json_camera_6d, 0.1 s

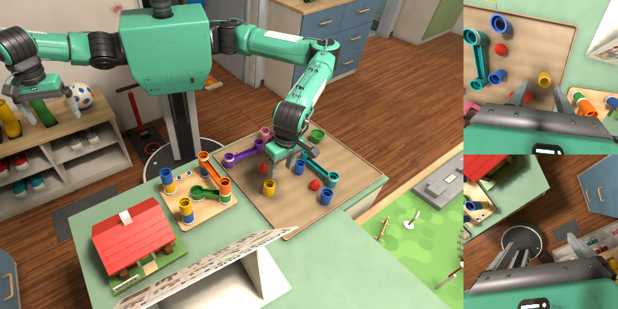R -508 -109 802, 1 70 71, -97 17 -15, 110. L 152 47 873, 1 70 72, -85 39 -37, 56. Base. Camera 1561, -1 -70 -71
{"right": {"position": [-0.508, -0.109, 0.802], "rotation": [0.229, 0.694, -0.683, -0.973, 0.172, -0.152], "gripper": 0.110}, "left": {"position": [0.152, 0.047, 0.873], "rotation": [0.533, 0.604, -0.593, -0.846, 0.386, -0.368], "gripper": 0.056}, "base": [0.000, 0.000, 0.000]}

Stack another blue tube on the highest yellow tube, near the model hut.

{"right": {"position": [-0.508, -0.109, 0.803], "rotation": [0.229, 0.693, -0.684, -0.973, 0.171, -0.153], "gripper": 0.110}, "left": {"position": [0.204, 0.061, 0.876], "rotation": [0.525, 0.602, -0.601, -0.851, 0.383, -0.360], "gripper": 0.056}, "base": [0.000, 0.000, 0.000]}
